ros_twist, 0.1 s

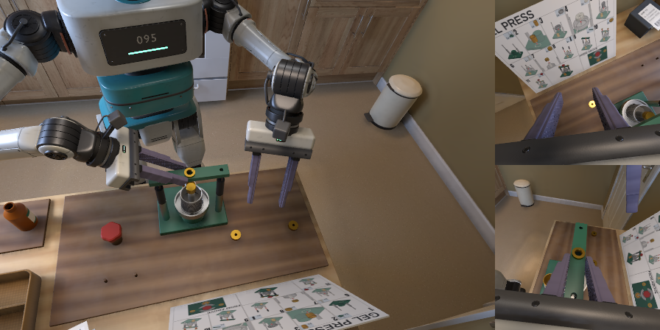R 447 -28 255, 18 76 -62, 97 -23 0, 30. L 605 115 299, 36 -22 -91, -51 -86 0, 58. Base. Camera 840 -124 860, -48 35 -81, 44 89 12

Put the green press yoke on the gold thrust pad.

right_twist: {linear: {x: -0.002, y: 0.002, z: -0.043}, angular: {x: 0.00, y: 0.00, z: 0.00}}
right_gripper: {position: 0.022}
left_twist: {linear: {x: 0.000, y: 0.000, z: 0.000}, angular: {x: 0.00, y: 0.00, z: 0.00}}
left_gripper: {position: 0.058}
cmd_vel: {linear: {x: 0.000, y: 0.000}, angular: {z: 0.00}}
